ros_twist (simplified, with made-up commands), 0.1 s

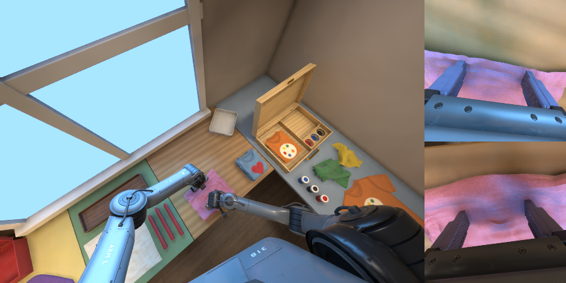R 221 -43 13, 1 0 -100, -33 94 0, 94. L 347 0 14, 1 0 -100, 33 -94 0, 92. Base. Head -25 67. Camera 214 -24 966, 36 -17 -92, -42 -91 0

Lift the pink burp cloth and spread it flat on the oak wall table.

right_twist: {linear: {x: -0.087, y: -0.019, z: -0.001}, angular: {x: -0.03, y: 0.04, z: -0.08}}
right_gripper: {position: 0.094}
left_twist: {linear: {x: -0.079, y: -0.030, z: 0.000}, angular: {x: 0.00, y: 0.00, z: -0.03}}
left_gripper: {position: 0.092}
cmd_vel: {linear: {x: 0.000, y: 0.000}, angular: {z: 0.00}}
head: {pan: 0.00, tilt: 0.00}
